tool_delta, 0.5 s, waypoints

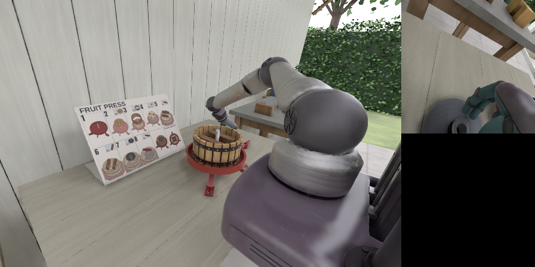R 173 438 949, 0 100 0, 90 0 44, 44, tips 15 17 125, 23 76 125, 6 76 125, -10 40 66, -21 39 60. Base. Camera 1233, 2 41 91, 100 -6 0

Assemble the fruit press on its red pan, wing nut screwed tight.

R499500514500500500496t500504500i500497500m500496500r500501500l500500499 B500500500
